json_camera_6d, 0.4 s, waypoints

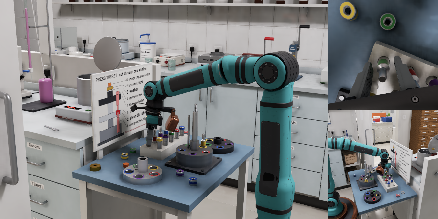R -67 135 1738, -15 96 25, -7 -26 96, 37. Camera 1442, 1 -97 -26
{"arm": {"position": [-0.067, 0.135, 1.738], "rotation": [-0.987, -0.121, -0.109, -0.075, -0.259, 0.963], "gripper": 0.037}}

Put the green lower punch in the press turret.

{"arm": {"position": [-0.067, 0.135, 1.739], "rotation": [-0.987, -0.121, -0.109, -0.074, -0.259, 0.963], "gripper": 0.000}}
